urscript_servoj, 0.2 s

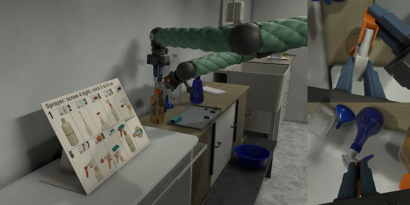R joints 73 -20 -90 43 17 -97 60, 943 300 184, 67 -54 -51, 18 78 -60, 7. L joints 81 41 -83 70 -97 88 -73, 967 373 229, 0 0 -100, -98 20 0, 17. Torso joints 775. Base. Camera 279 1684 535, 46 -84 -28, -88 -48 0
servoj([1.2743, -0.3527, -1.5761, 0.7461, 0.2968, -1.6933, 1.0464]) # right
rq_move(239) # right
servoj([1.4224, 0.7228, -1.4528, 1.2293, -1.6981, 1.5414, -1.2671]) # left
rq_move(216) # left
set_torso([0.775])
set_base([0.000, 0.000, 0.0000])

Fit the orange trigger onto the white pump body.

servoj([1.2743, -0.3323, -1.5785, 0.7832, 0.2945, -1.7075, 1.0333]) # right
rq_move(255) # right
servoj([1.4206, 0.7203, -1.4500, 1.2343, -1.6902, 1.5423, -1.2679]) # left
rq_move(255) # left
set_base([0.000, 0.000, 0.0005])
